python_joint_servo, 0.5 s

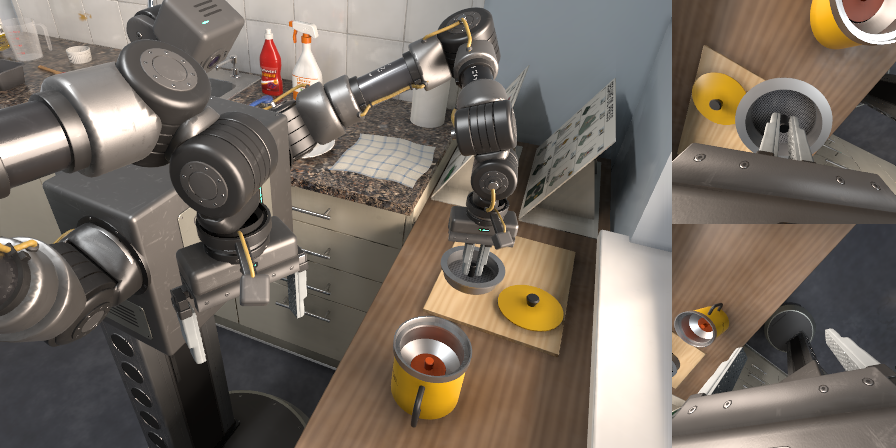R joints 153 34 -102 130 -72 55 -142, 326 -205 1199, 0 0 -100, -47 -88 0, 110. L joints 123 34 -117 115 -72 21 98, 480 252 1000, 0 0 -100, -94 -35 0, 12. Torso joints 687. Base. Camera 592 -495 1629, -38 70 -60, 88 48 1
right.servo_j([2.676, 0.593, -1.777, 2.268, -1.261, 0.963, -2.485])
right.gripper.move(0.110)
left.servo_j([2.143, 0.595, -2.048, 2.014, -1.251, 0.364, 1.718])
left.gripper.move(0.012)
torso.move(0.687)
base.move(0.000, 0.000, 0.000)

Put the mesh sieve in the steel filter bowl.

right.servo_j([2.677, 0.593, -1.777, 2.267, -1.262, 0.963, -2.486])
left.servo_j([2.114, 0.298, -1.959, 1.813, -1.236, 0.453, 1.842])
left.gripper.move(0.000)
